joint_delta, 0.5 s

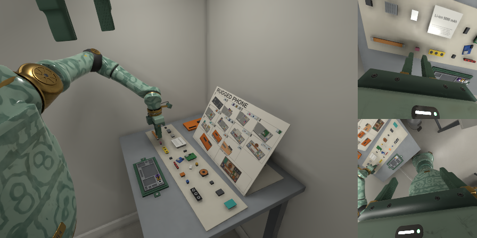R joints 148 -3 -94 63 -89 135 -159, 344 54 598, 0 0 -100, 0 -100 0, 110. L joints 40 94 -73 99 -109 61 19, 290 556 71, -1 -1 -100, 49 -87 1, 21. Torso joints 378. Base. Camera 479 -217 603, -9 86 -50, 100 5 -8

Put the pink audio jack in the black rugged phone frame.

R500500500500500500500500 L481459487452502463502501 B500500500
